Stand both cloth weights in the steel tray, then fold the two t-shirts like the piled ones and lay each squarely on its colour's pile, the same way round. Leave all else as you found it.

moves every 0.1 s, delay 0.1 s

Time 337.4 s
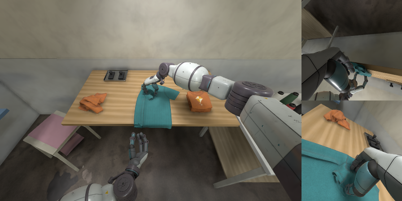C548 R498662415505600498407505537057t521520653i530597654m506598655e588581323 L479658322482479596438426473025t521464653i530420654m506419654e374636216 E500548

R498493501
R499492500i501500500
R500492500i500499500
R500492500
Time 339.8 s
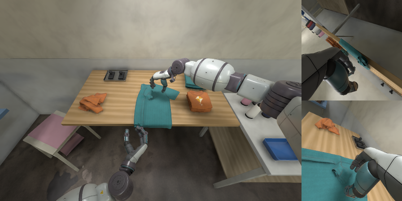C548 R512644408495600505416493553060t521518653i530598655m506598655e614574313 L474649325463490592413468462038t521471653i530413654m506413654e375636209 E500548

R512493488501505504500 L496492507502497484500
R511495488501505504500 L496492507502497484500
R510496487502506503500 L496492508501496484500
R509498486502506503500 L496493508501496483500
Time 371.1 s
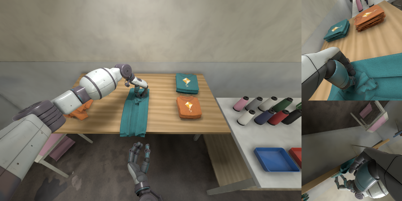C548 R489659307526485595418548531024t521536653i530581655m506581655e600651208 L478661406490599496408489463004t522455653i530430655m506430655e397595309 E500548

hold
hold
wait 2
L499500499t500503500i500497500m500497500
L498500499t500507500i500493500m500493500
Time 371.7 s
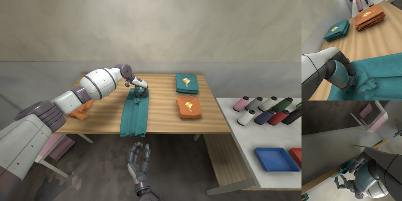C548 R489659307526485595418548531024t521536653i530581655m506581655e600651208 L478662406490599496408489463005t522455653i530429655m506429655e397595309 E500548

L497500499t500512500i500490500m500490500
L497500499t500515500i500489500m500489500
L497500499t500512500i500489500m500489500
L498500499t500510500i500489500m500489500
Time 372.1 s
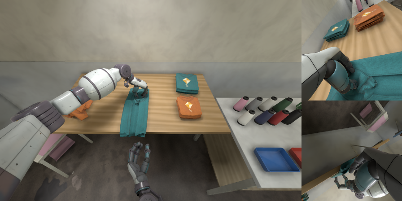C548 R489659307526485595418548531024t521536653i530581655m506581655e600651208 L477661405490599496408489463032t521470653i530417655m506417655e396595308 E500548

L498500499t500509500i500489500m500489500
L498500499t500510500i500488500m500489500
L497500499t500509500i500491500m500491500
L497500499
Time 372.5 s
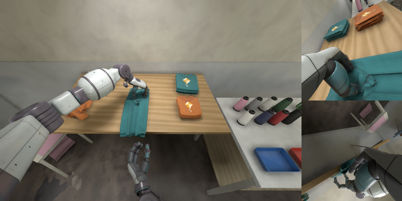C548 R489659307526485595418548531024t521536653i530581655m506581655e600651208 L476661405490599496408489463057t521480653i530403655m506403655e395595308 E500548

L497500499
L498500499
L498500499
L497500499
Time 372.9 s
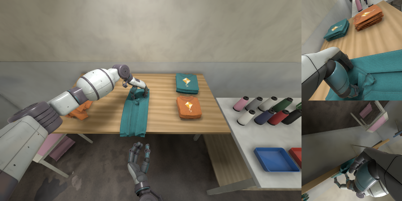C548 R489659307526485595418548531024t521536653i530581655m506581655e600651208 L475661405490599496408489463062t521483653i530401655m506401655e394595307 E500548

L497500499
L497500499
L497500499
L498499499
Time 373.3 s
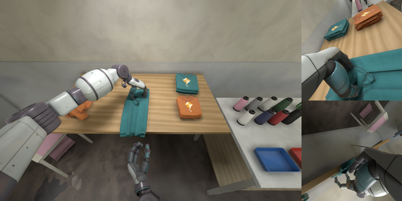C548 R489659307526485595418548531024t521536653i530581655m506581655e600651208 L474661404490599496408489463062t521483653i530401655m506401655e393595307 E500548

L498499499
L498500499
L497500499
hold
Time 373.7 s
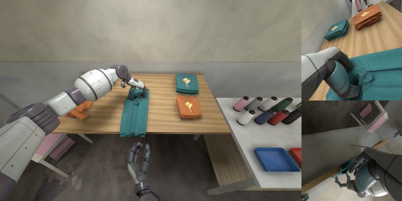C548 R489659307526485595418548531024t521536653i530581655m506581655e600651208 L473661404490599496408489463062t521483653i530401655m506401655e392595306 E500548

L498500500
hold
hold
hold
L500496500
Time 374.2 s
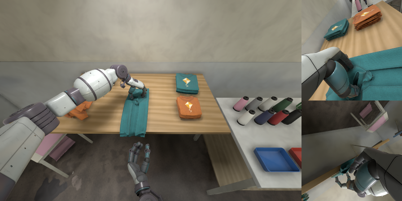C548 R489659307526485595418548531024t521536653i530581655m506581655e600651208 L472661404490599496408489463062t521483653i530401655m506401655e392595306 E500548

L500491500
L500487500
L500485499
L498483497
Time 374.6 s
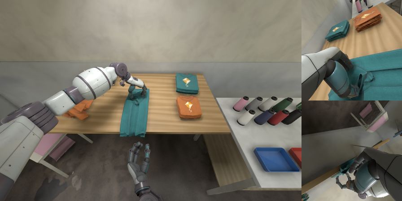C548 R489659307526485595418548531024t521536653i530581655m506581655e600651208 L472656403490599496408489463062t521483653i530401655m506401655e390594306 E500548

L496483496
L495484494
L496485493
L496489494e491493498
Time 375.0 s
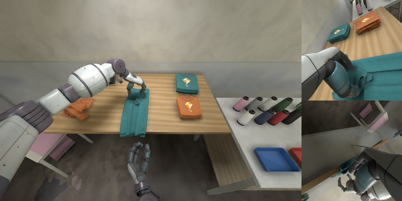C548 R489659307526485595418548531024t521536653i530581655m506581655e600651208 L471650401490599496408489463062t521483653i530401655m506401655e388592305 E500548

L497494496
L499497498
hold
hold
R502499498500500504500t500498500i500501500m500501500 L499498497501499499500i500499500m500499500
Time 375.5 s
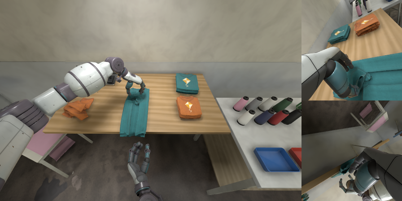C548 R489659307526485595418548531024t521536653i530581655m506581655e600651208 L470647400490599496408489463062t521483653i530401655m506401655e385590305 E500548

R503499497499500508500t500495500i500505500m500505500 L498496494502498497500t500501500
R504499496498500512500t500492500i500508500m500508500 L497495490502497496500
R505499496498499515500t500490500i500510500m500510500 L497493488502496495500i500499500
R507499495498499517500t500489500i500511500m500511500 L497493487503495495500
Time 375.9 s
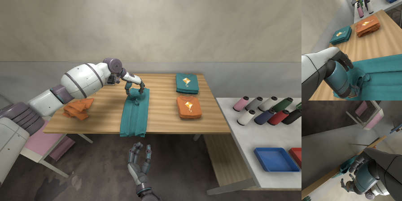C548 R490659306528491596412536530036t521530653i530587655m506587655e603649205 L469645397495600498409494459063t521484653i530401655m506400655e379591300 E500548

R507499495498499517500t500488500i500511500m500511500 L497493487503495495500
R506499495498500517500t500491500i500508500m500508500e513493496 L498493486503495495500
R506500496498500516500m500505500 L498494486503495495500
R507500496498499516500i500502500 L498494486503495494500
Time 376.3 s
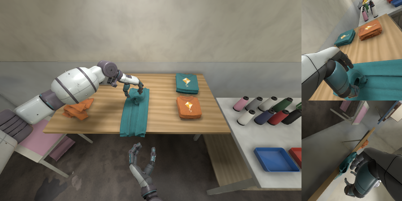C548 R493659304528500596405516528060t521518653i530598655m506598655e607647203 L469643392501600503412502453064t521484653i530400655m506400655e373592294 E500548

R507500495498499517500 L498495486502495494500
R507499496499500517500 L498495486503495495500
R507499496499500516500 L498496485503495495500
R507500496498499516500 L498496485503495495500
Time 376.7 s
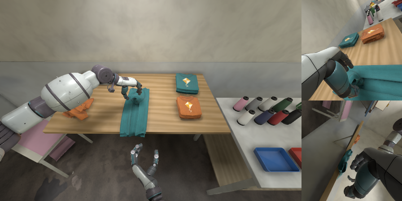C548 R496660302526510596404493527064t521516653i530600655m506600655e613644201 L468640386508599508416511447064t521484653i530400655m506400655e366594286 E500548

R507500496498499517500 L499497486503495495500
R507500496498500517500 L499498485503496495500e486500482
R507500496498500516500 L499498485503496494500e486500482
R507500497498499516500 L499499485503495494500e487502480
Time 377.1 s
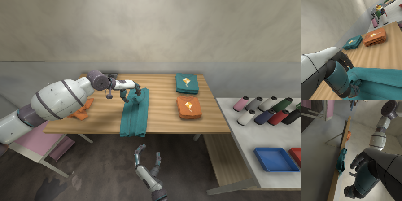C548 R499660300521521596409467527064t521516653i530600655m506600655e619640199 L468638379516598514422521441064t521484653i530400655m506400655e358594275 E500548

R508500497499498516500 L499500485503495495500
R508500497499498517500 L499500484504495496500
R508502496499497517500e515490509 L500502483505495496500
R508502496500497516500e515490511 L500501484505494495500
